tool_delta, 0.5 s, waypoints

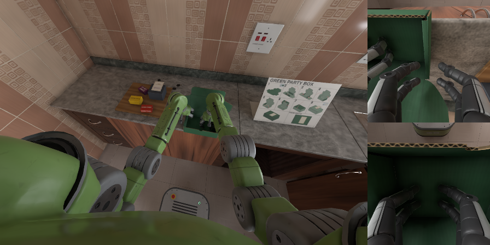R 167 734 469, 0 100 1, -98 -1 19, 35, tips 18 -25 146, 18 26 147, -18 26 146, -18 -25 146. L 14 660 517, 18 90 41, -97 8 25, 36, tips 19 26 147, 18 -26 147, -18 -25 146, -18 25 147. Base. Head 12 56. Camera 1633, 0 83 56, 100 0 0

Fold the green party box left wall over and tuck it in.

R503500510501500500510t500500500i500509503m500500500r500500500 L505518504508512500500t500500500i500500500m500501500r500500500 B501500500 E499500
